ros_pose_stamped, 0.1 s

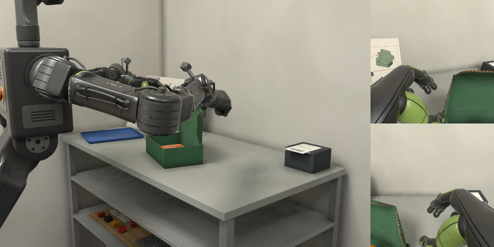R 554 -184 211, 24 67 -71, 97 -11 22, 43, tips 15 18 124, 24 76 125, 6 76 125, -10 40 66, -22 39 59. L 560 186 210, 23 -66 -72, -97 -11 -21, 44, tips 15 -18 124, 24 -76 125, 6 -76 125, -10 -40 66, -22 -39 60. Base. Camera -220 -1234 442, 53 83 -20, 84 -54 0
right_pose: {position: {x: 0.5537, y: -0.1843, z: 0.2115}, orientation: {x: -0.662, y: -0.645, z: -0.343, w: 0.169}}
right_gripper: {position: 0.0433}
right_thumb: {thumb_x: 0.0147, thumb_y: 0.0180, thumb_z: 0.1242}
right_index: {index_x: 0.0242, index_y: 0.0763, index_z: 0.1249}
right_middle: {middle_x: 0.0065, middle_y: 0.0763, middle_z: 0.1252}
right_ring: {ring_x: -0.0096, ring_y: 0.0400, ring_z: 0.0657}
right_little: {little_x: -0.0217, little_y: 0.0389, little_z: 0.0592}
left_pose: {position: {x: 0.5605, y: 0.1857, z: 0.2104}, orientation: {x: 0.665, y: -0.645, z: 0.336, w: 0.169}}
left_gripper: {position: 0.0438}
left_thumb: {thumb_x: 0.0146, thumb_y: -0.0176, thumb_z: 0.1239}
left_index: {index_x: 0.0235, index_y: -0.0764, index_z: 0.1252}
left_middle: {middle_x: 0.0063, middle_y: -0.0764, middle_z: 0.1252}
left_ring: {ring_x: -0.0100, ring_y: -0.0400, ring_z: 0.0661}
left_little: {little_x: -0.0216, little_y: -0.0392, little_z: 0.0596}
base: {forward: 0.0000, left: 0.0000, turn_left: 0.000}

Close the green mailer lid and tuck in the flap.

right_pose: {position: {x: 0.5585, y: -0.1864, z: 0.2118}, orientation: {x: -0.610, y: -0.704, z: -0.324, w: 0.164}}
right_gripper: {position: 0.0436}
right_thumb: {thumb_x: 0.0148, thumb_y: 0.0178, thumb_z: 0.1242}
right_index: {index_x: 0.0242, index_y: 0.0764, index_z: 0.1249}
right_middle: {middle_x: 0.0064, middle_y: 0.0764, middle_z: 0.1252}
right_ring: {ring_x: -0.0097, ring_y: 0.0401, ring_z: 0.0658}
right_little: {little_x: -0.0213, little_y: 0.0388, little_z: 0.0589}
left_pose: {position: {x: 0.5652, y: 0.1877, z: 0.2117}, orientation: {x: 0.614, y: -0.704, z: 0.316, w: 0.166}}
left_thumb: {thumb_x: 0.0148, thumb_y: -0.0174, thumb_z: 0.1239}
left_ring: {ring_x: -0.0096, ring_y: -0.0398, ring_z: 0.0660}
left_little: {little_x: -0.0213, little_y: -0.0393, little_z: 0.0597}
base: {forward: -0.0002, left: 0.0001, turn_left: 0.000}
